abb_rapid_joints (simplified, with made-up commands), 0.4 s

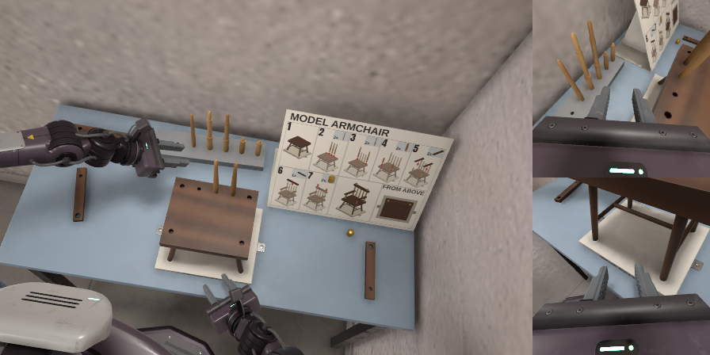R joints 63 70 -125 134 15 -18 -133, 331 -64 72, 47 67 -58, 82 -57 0, 40. L joints 91 68 -111 114 -16 -1 -98, 557 143 186, 55 -61 -57, -74 -67 0, 34. Torso joints 666. Base. Camera 99 -167 1191, 44 9 -89, 39 -91 10
T_ROB_R: MoveAbsJ [62.5,70.1,-124.6,133.5,15.4,-18.5,-132.7], v10, fine, tool0;
T_ROB_R: g_MoveTo 40.0;
T_ROB_L: MoveAbsJ [90.9,68.5,-110.9,113.6,-16.4,-1.3,-98.5], v10, fine, tool0;
T_ROB_L: g_MoveTo 33.9;
Set_torso [666.5];
Set_base [0.0,0.0,0.0];

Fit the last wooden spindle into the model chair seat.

T_ROB_R: MoveAbsJ [62.5,70.1,-124.7,133.6,15.4,-18.5,-132.8], v10, fine, tool0;
T_ROB_L: MoveAbsJ [82.6,61.4,-111.7,96.7,-7.7,3.9,-101.4], v300, fine, tool0;
Set_base [0.0,-0.1,0.0];
